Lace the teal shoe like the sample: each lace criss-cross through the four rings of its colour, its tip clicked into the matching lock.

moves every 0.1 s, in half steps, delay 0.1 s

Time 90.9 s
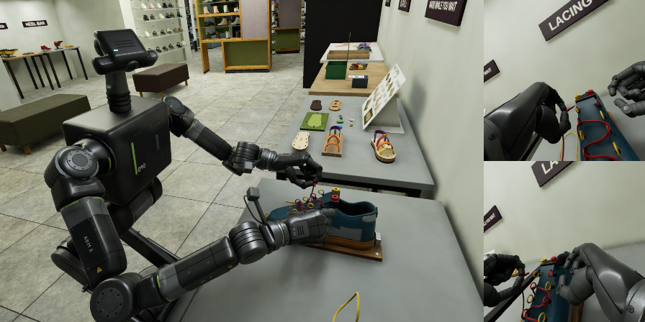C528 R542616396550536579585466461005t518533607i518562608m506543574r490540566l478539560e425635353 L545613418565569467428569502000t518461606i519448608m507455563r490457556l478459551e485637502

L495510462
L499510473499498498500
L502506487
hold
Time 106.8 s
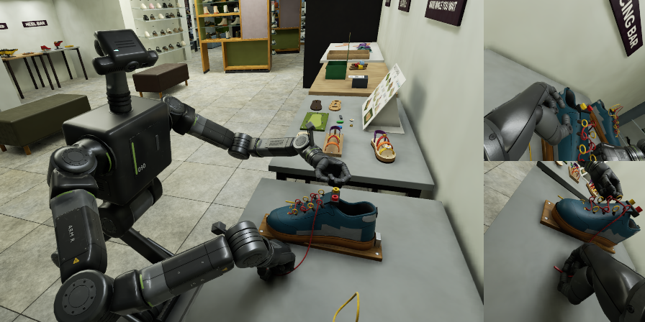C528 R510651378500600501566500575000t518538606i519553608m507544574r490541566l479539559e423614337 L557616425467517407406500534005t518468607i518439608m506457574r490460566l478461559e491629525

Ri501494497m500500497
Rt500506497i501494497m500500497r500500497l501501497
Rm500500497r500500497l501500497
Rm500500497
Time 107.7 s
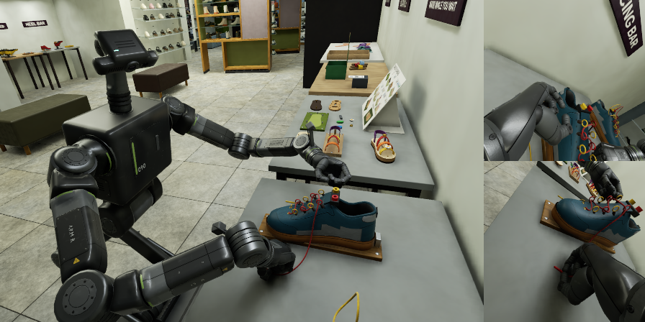C528 R510651378500600500566500575000t518539606i519552608m507544566r490541558l479540553e423614337 L557616425467517407406500534005t518468607i518439608m506457574r490460566l478461559e491628525

R518446499493494483500i502490493m500501498r500501498l500501499
R531430499490490474500i502489493m500501498
R543418499486486462500
R551408497482484455500r500501499l500501499
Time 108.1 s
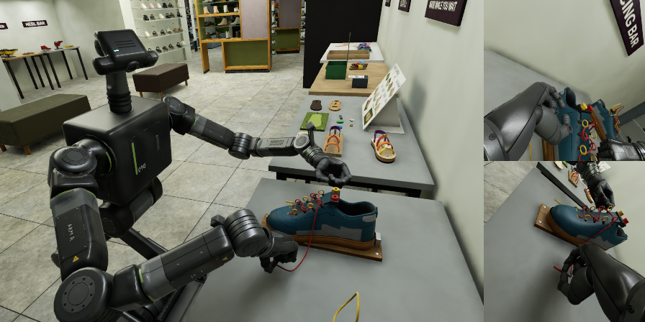C528 R515640378513599495562496578000t518539606i520552608m507545563r490542556l478541551e425611337 L558616425467518407406500534005t518468607i518439608m506457574r490460566l478461559e491628525

R554404495480484452500
R555404497480482452500
R555410500480482452500
R550420504480482452500
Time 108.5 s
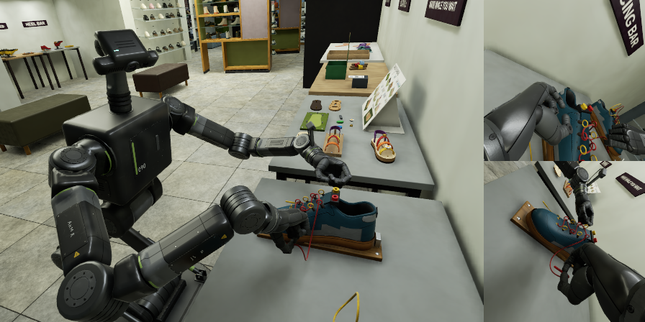C528 R527622376544588486550489586000t518539606i519552608m507545562r490543556l478542550e428607337 L558616425467518407406500534005t518468607i518439608m506457574r490460566l478461559e491628525

R545434512480484452500
R539446517481484449500e503504505
R534458525481482449500
R531468526479482450500
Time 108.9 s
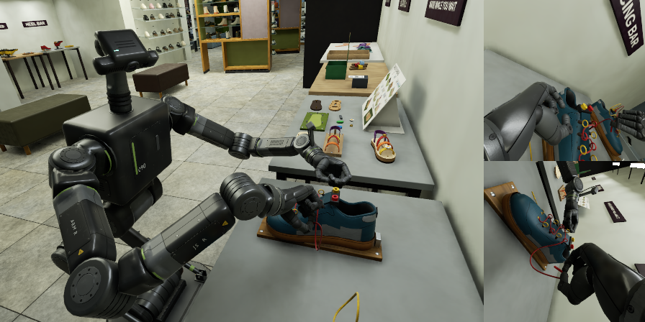C528 R537609379572567482536487592000t518539606i519552608m507545562r490543556l478542550e429608338 L558616425467518407406500534005t518468607i518439608m506457574r490460566l478461559e491628525

R530472529479482450500
R533470530479482450500
R533470530482482451500
R531472531482484455500
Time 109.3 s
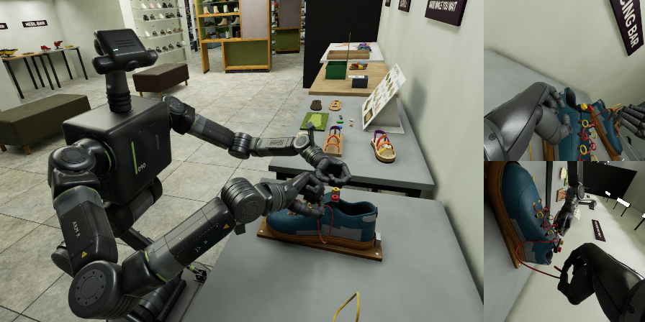C528 R544602384592537485520491598000t518539606i519552608m507545562r490543556l478542550e430612341 L558616425467518407406500534005t518468607i518439608m506457574r490460566l478461559e491628525

R530478534485486460500
R527484537488490470500
R523492546492492482500
R521498550494496489500
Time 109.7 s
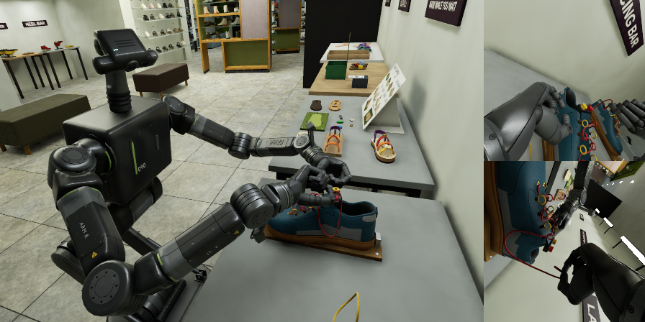C528 R551598391599513491510496599000t518539606i519552608m507545562r490543556l478542550e434615345 L558616425467518407406500534005t518468607i518439608m506457574r490460566l478461559e491628525

R516502550
R512506542
R508508532 L498498501
R503508519
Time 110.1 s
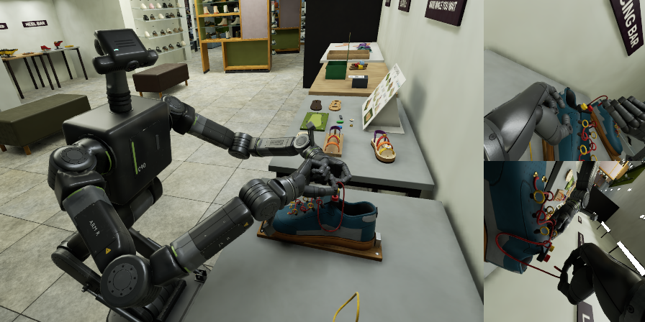C528 R554599400599509492509498600000t518539606i519552608m507545562r490543556l478542550e439617350 L558616425467518407406500534005t518468607i518439608m506457574r490460566l478461559e491628525

R500504509
hold
hold
hold
hold
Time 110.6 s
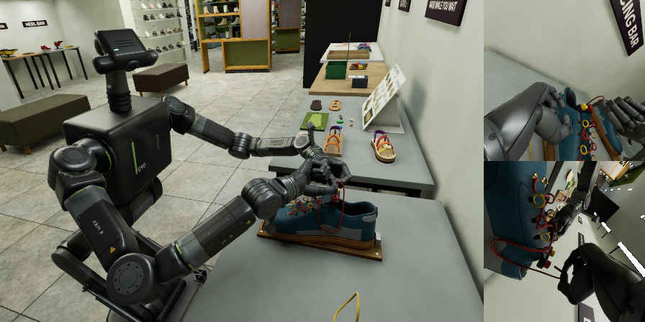C528 R555600402599510492509498600000t518539606i519552608m507545562r490543556l478542550e439617350 L558616425467518407406500534005t518468607i518439608m506457574r490460566l478461559e491628525

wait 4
L497496499
L496496497
hold
L497498499
hold
hold
R496504500492500490500
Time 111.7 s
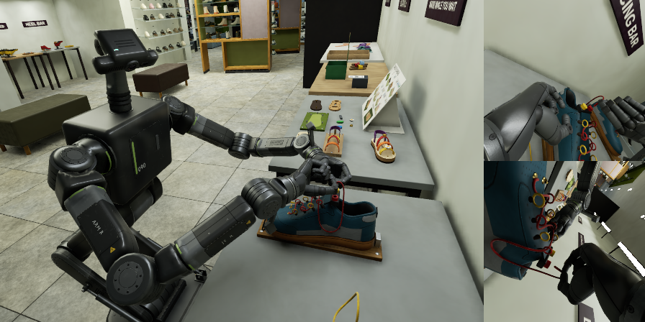C528 R555600401599510492509498600000t518539606i519552608m507545562r490543556l478542550e439617350 L558616425467518407406500534005t518468607i518439608m506457574r490460566l478461559e491628525

R494512501486500483500
R494520501487500484500
R496518500
R497514499498500496500
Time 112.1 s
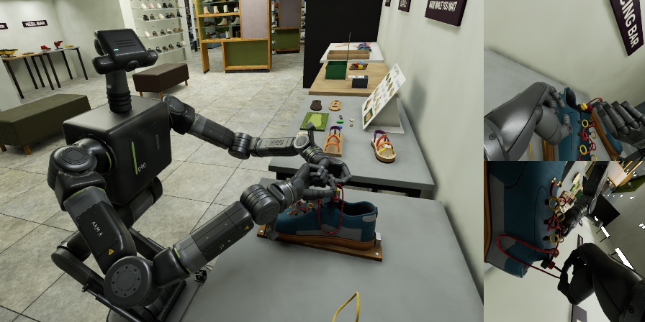C528 R554602401600500491509504600000t518539606i519552608m507545562r490543556l478542550e437619350 L558616425467518407406500534005t518468607i518439608m506457574r490460566l478461559e491628525

R499514498
R498514496
R497516495t502508496i502492495m500500501l500500501
R499518494t502504498i501495497m500499502r500500501l501499502
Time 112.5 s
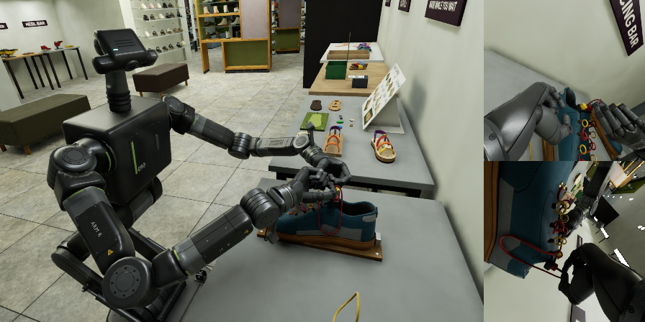C528 R554604401600499491509504600000t516539606i519552608m507545563r490543556l478542551e436620350 L557616425467518407406500534005t518468607i518439608m506457574r490460566l478461559e491628525

R500522496t502504498m500499504r500499503l501499503
hold
Ri501495497m500500504r500499503l500499503
hold
